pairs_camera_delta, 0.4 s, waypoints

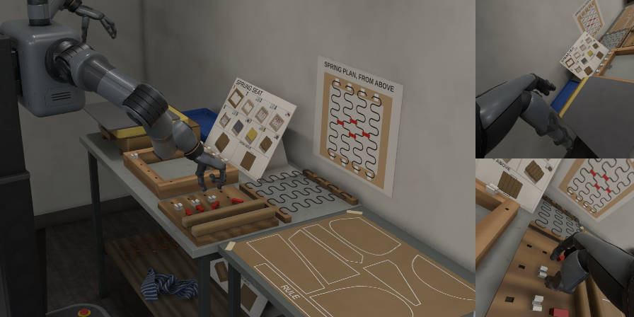R -81 91 2172, -1 93 37, 97 -8 22, 20, tips 16 21 123, 26 72 125, 6 44 75, -13 41 66. L -545 -474 2646, 16 90 40, -98 18 0, 96, tips 17 13 122, 29 -106 123, 6 -107 125, -18 -107 121. Base. Camera 960, 1 -93 -38

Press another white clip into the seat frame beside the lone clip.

R: position x=+0 y=+4 z=+2 rotation rx=+0.0 ry=+0.2 rz=-0.1 grip=-3 thumb thumb_x=+1 thumb_y=+3 thumb_z=+0 index index_x=+0 index_y=-3 index_z=+0 middle middle_x=+0 middle_y=+0 middle_z=+0 ring ring_x=+0 ring_y=+0 ring_z=-1 | L: position x=+0 y=+0 z=+0 thumb thumb_x=+0 thumb_y=+0 thumb_z=+0 | base forward=+0 left=+0 turn_left=+0.0
